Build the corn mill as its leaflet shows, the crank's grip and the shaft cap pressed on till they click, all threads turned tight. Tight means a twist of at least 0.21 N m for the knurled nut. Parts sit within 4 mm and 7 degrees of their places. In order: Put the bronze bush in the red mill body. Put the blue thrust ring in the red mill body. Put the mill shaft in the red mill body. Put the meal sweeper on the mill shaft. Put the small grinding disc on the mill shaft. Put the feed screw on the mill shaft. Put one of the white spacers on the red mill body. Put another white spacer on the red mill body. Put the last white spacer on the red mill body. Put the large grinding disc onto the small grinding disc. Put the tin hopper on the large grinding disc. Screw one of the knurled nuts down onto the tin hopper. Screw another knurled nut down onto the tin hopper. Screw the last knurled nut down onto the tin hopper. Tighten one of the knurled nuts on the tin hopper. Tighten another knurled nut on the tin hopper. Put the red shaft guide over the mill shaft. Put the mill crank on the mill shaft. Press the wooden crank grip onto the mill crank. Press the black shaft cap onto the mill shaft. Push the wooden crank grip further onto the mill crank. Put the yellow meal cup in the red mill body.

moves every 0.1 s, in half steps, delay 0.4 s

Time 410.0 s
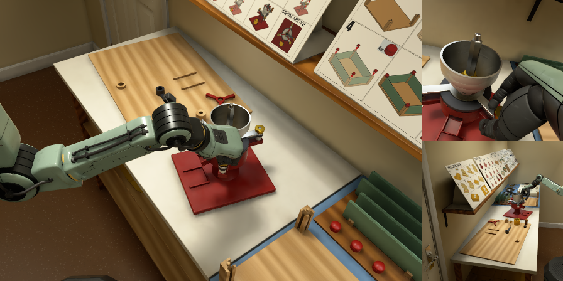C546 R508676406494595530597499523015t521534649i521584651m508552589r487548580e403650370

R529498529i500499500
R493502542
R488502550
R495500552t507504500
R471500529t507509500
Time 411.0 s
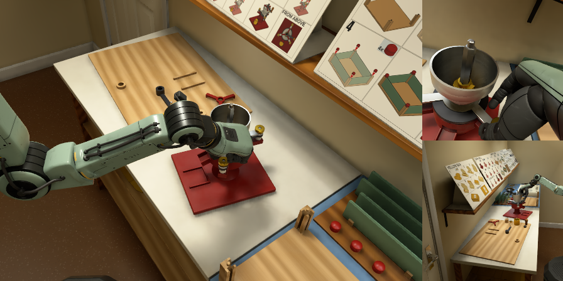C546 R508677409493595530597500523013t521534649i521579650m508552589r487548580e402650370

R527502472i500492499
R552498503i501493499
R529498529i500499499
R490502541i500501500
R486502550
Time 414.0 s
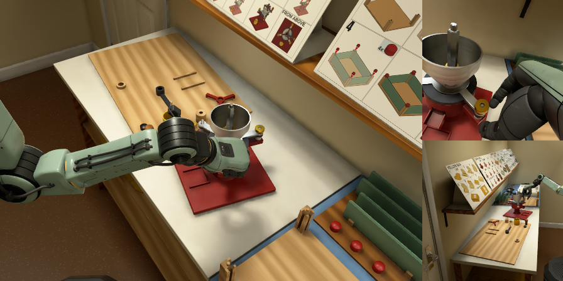C546 R513677399493595531597500523014t520533649i520580650m508552589r487548580e409649369

R493500516502488500500t511508500
R486500472500476500500t507510499
R489500468500470500500t503507499
R496498482502470500500t500505499
R499498494502482500500t499503499
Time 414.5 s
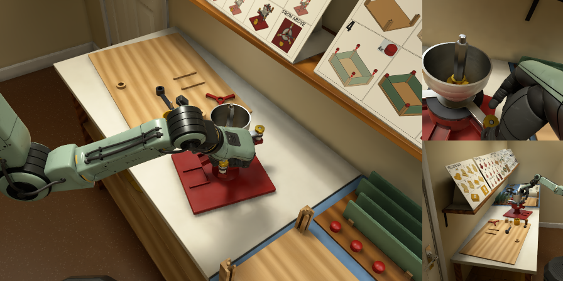C546 R513677409492595530597500525019t519528649i520580650m508552589r487548580e409649370

R500500502500494500500t497502499
Rt497501500
R500500500t497500500
Rt498499500i500499500
Rt498499500i500495500
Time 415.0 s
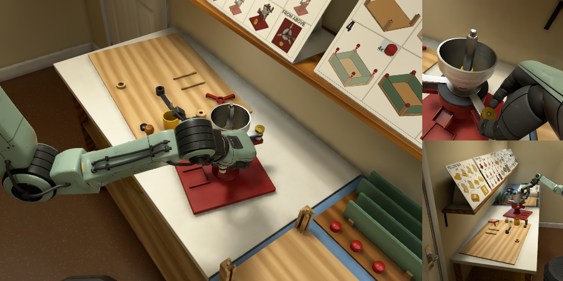C546 R512677404486595528589499545012t523535648i520580650m508552589r487548580e412648369

Ri499500500
Rt501507499i501494498m500500499r500500499
Rt501514497i502487496m500500496r500500496
Rt502519495i503482495
R500500500500502500500t502517495m500500496r500500496
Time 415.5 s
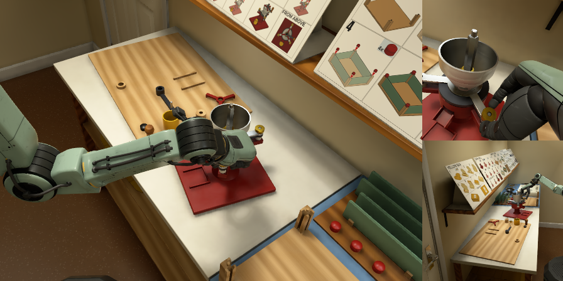C546 R512677404486595528589500546013t519534648i520579650m508552589r487548580e412648369

R498502502500510500500t502517495i503482495m500500496r500500497
R497502505500520500500m500500496r500500497
R497502505500524500500m500500496r500501497
R497502503500526500500t504518495m500500496r500501497
R497502503500526500500
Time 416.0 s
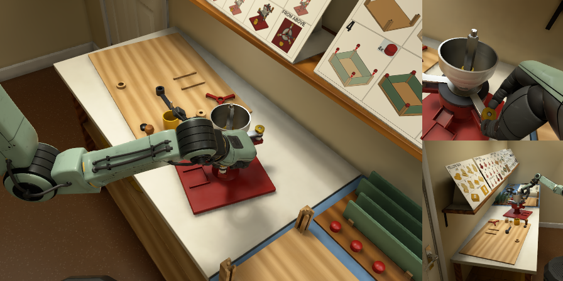C546 R512677404487595528590500544009t519536648i521577650m508552585r487548575e411649369

R497502503500526500500t506518495m500500497r500501497
R498502502500526500500
R498502502500526500500t508517495m500501498r500501498
R497502505500526500500
R499502504500524500500m500501499r500501499
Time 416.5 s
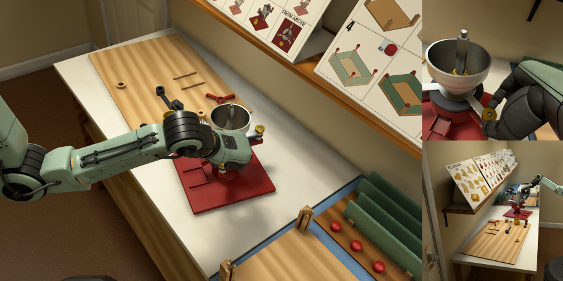C546 R511677404494595530598500520009t516537648i522577650m508552578r487550570e404650370

R498502502500514498500
hold
hold
Rt505513497i501488497
R500500502t501504499i500496499
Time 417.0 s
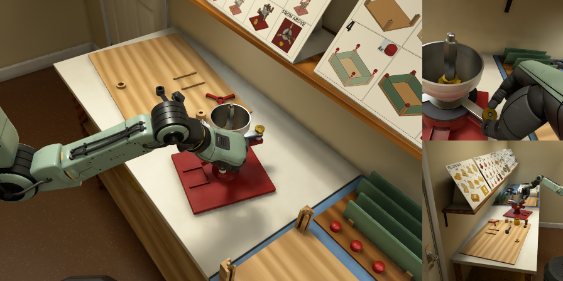C546 R511677404500595531600500499009t518537648i522576650m508554576r487551568e400650370

Rt500499500i500501500
R500494502
R500474500
R496448501498498500500t500499500i500501500
R485424505496492501500t500496500i499503500m500499503r500499503
R472412510492484502500t501493500i499506500m500499508r500499506
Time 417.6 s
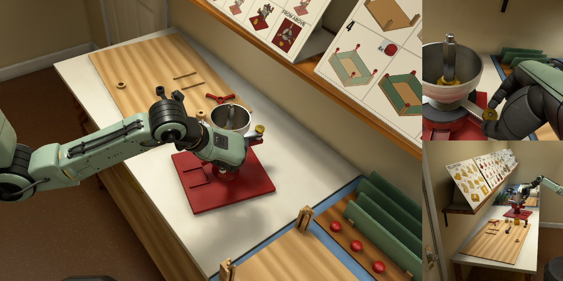C546 R511677405501595531600500499011t518536648i521578650m508554576r487551567e400650370

R458428515488474501500m500498509r500499506
R447454518485466499500t501496501i499503500m500500507r500499507
R443478520485464499500m500500503r500499506
R444494524485464499500m500500503r500499504
R453506530487466497500m500500503r500499502
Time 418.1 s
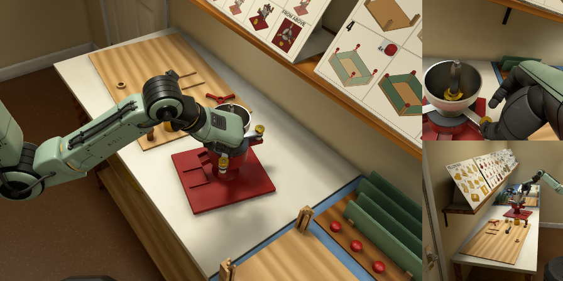C546 R507659406499596527600499507018t518531648i521583650m508552582r487550572e405650371

R463512537487466497500
R472516541487464495500r500500501
R477520544487464495500
R482524549488466492500m499501501
R485524552490466492500
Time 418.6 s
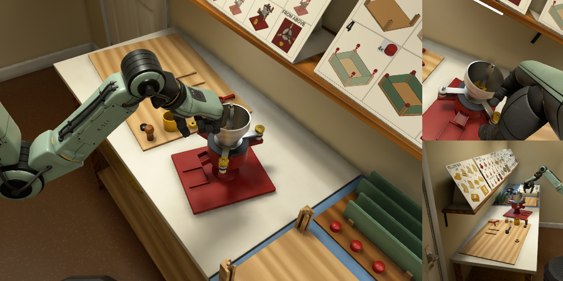C546 R492656412496599511592499539021t519528649i520584650m508552588r487548579e401650371

R487526552490466492500
R491526555492466490500
R494530557491466488500
R496530556491466488500
R498530558493466487500
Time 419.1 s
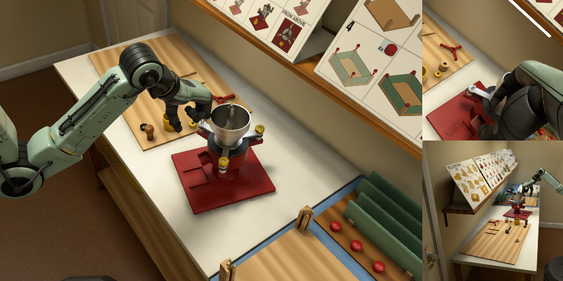C546 R487662425501600498573500568022t519528649i520585650m508553589r487549580e401650373

R500530559495466487500
R501532561495466487500
R501534561497466486500
R500534559499466486500
R502532559499466486500
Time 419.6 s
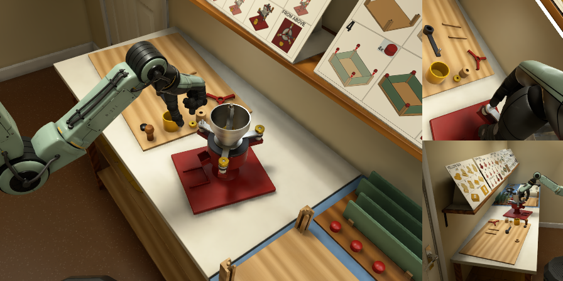C546 R486671443517598491544501590022t519528649i520585650m508553589r487549580e403650376

R502532559499466484500
R502534559501466484500
R502538559501466485500
R502546559503466485500
R504560556503468485500
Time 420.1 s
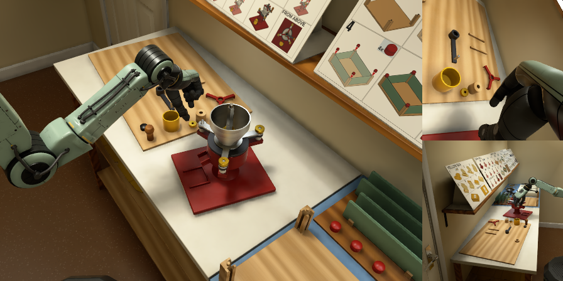C546 R487679458531595494516501599022t519528649i520585650m508553589r487549580e406649380

R502572549503470487500
R500568531505480493500
R501552512503492497500
R500528502
hold
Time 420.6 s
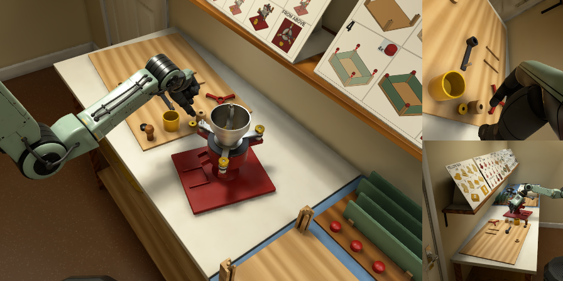C546 R489695476545589508481501598022t519528649i520585650m508553589r487549580e410647385

R502502498
hold
R500504500
R500520502
R500540500
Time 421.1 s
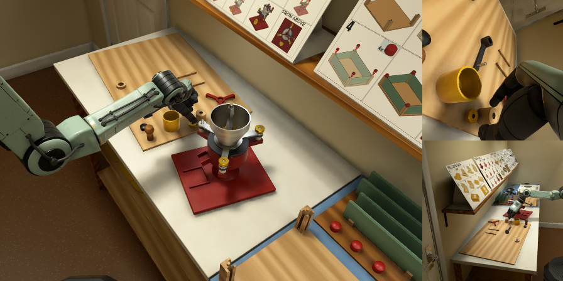C546 R489702478545588510477500597022t519528649i520585650m508553589r487549580e410647386

R500544500
R500538500
R500522500
hold
hold
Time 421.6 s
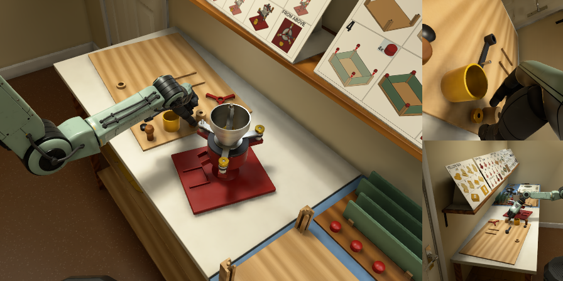C546 R489709478545589510477500597022t519528649i520585650m508553589r487549580e411647386

Rt501503500i500498500
Rt500506500i500495500
Rt500506500
Rt500505500i501494500
Rt500505500i501494500
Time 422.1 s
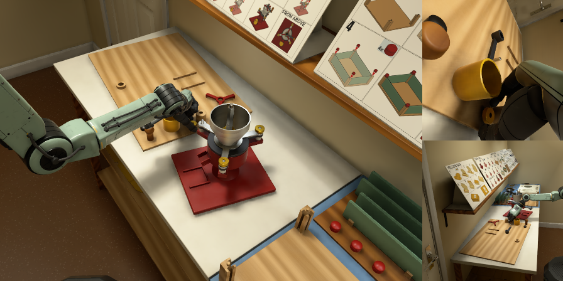C546 R489713478545588511477500597021t519529649i520585650m508553589r487549580e411647386

Rt500506500i500494500
Rt500501500i501493500
Rt501504498i501494498
Rt501510497i502489497m500500497r500500497
Rt501517495i502484495m501500496r500500496
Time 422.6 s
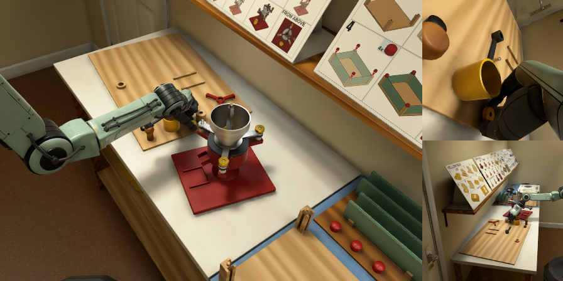C546 R489712478545588511477500597011t519536650i520579651m507553590r487549580e411647386

R500498498
R502480498i503483495m500500496r500500497
R503456495500498500500t501510498i502488497m500500496r500500497
R504434483500496500500t500509498i501490497m500500496r500500497
R507422468500494500500t500508498i501491498m500500496r500501497
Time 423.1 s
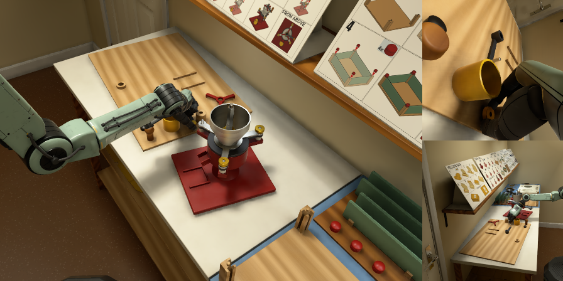C546 R489712478545588511477500597009t520538648i520577650m508553586r487549576e411647386

R510416459500492500500t500510497i501490497m500500496r500501497
R513416454500492500500t501511497i502488497m500500497r500501497
R514420450498492500500t501513496i502487496m500500497r500501497
R513422448498490500500t501514496i502485496m500501497
R515424446498490500500t501516495i502484495r500501498
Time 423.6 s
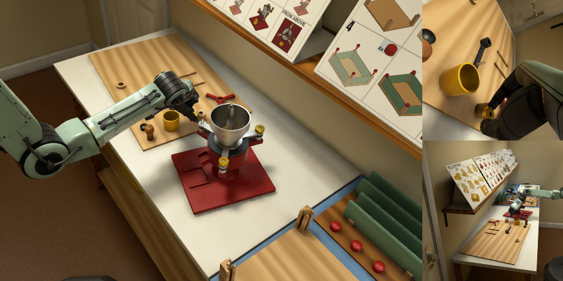C546 R490692470545588514472499596009t519537649i520577650m508553579r487550571e410648383

R516430441498490502500t501515496
R518450433498488502500
R519476428498486500500
R516502443498488500500
R510516463
